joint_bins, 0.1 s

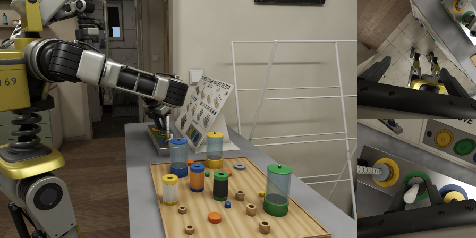R joints 69 27 -85 96 -131 79 69, 510 -75 64, 39 2 -92, 5 -100 0, 41. L joints 135 50 -100 118 127 -98 68, 320 180 361, 0 0 -100, 0 -100 0, 110. Torso joints 477. Base. Camera -294 -958 414, 69 68 -25, 70 -71 0

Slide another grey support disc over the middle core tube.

128 128 128 128 128 128 128 125 128 128 128 128 128 128 128 255 128 128 128 128
